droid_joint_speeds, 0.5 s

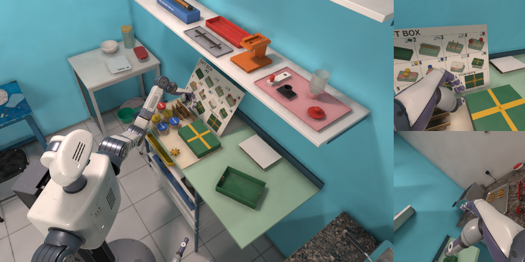R joints 9 16 -14 141 12 -49 98, 500 -82 269, 50 87 3, 86 -50 8, 96, tips 15 -12 123, 21 106 124, 4 106 125, -13 107 122, -28 104 102. L joints -11 48 81 82 63 -93 6, 280 748 142, 45 -37 -81, -65 -76 -2, 13, tips 15 -33 124, 23 -61 125, 7 -61 125, -10 -40 66, -21 -39 60. Torso joints 730. Camera 562 -422 1248, -14 66 -74, 98 22 1

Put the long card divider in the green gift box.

[0.00, 0.00, 0.00, 0.00, 0.00, 0.00, 0.00, 0.00, 0.000, 0.000, 0.000, 0.000, 0.000, 0.000, 0.000, 0.000, 0.000, 0.000, 0.000, 0.000, 0.000, 0.000, 0.000, -0.16, 0.23, 0.05, -0.76, -0.10, 0.23, -0.74, 0.86, 0.000, 0.000, 0.000, 0.000, 0.000, 0.000, 0.000, 0.000, 0.000, 0.000, 0.000, 0.000, 0.000, 0.000, 0.000, 0.000]
